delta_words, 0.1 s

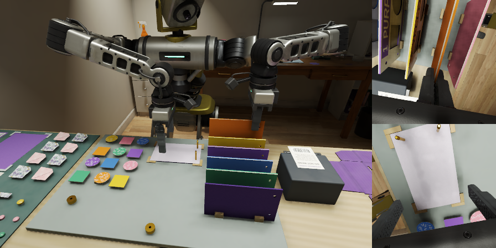R -71 378 575, 0 100 0, -13 0 -99, 110. L 197 318 543, 0 100 0, 13 0 99, 3. Base. Camera 445, -1 49 87, 100 2 0

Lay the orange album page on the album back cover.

R right 0 L up 44 tipaway 0 close 3 B500500500
